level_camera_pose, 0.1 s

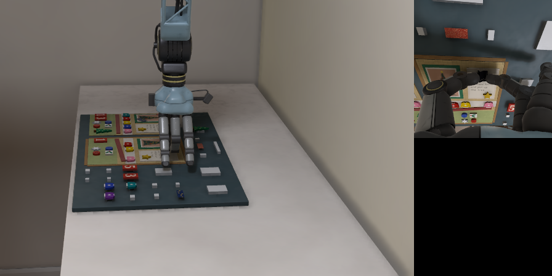R -71 659 1705, 0 100 -3, 14 -3 -99, 12, tips 0 -19 157, 30 120 161, 0 16 159, -30 117 163. Camera 1542, 1 34 94, 100 -3 0
R482665676500600497514497401012t500500500i500500500m500500500r500500500

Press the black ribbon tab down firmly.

R482667676500600497514497401011i500499500m500499500r500505497
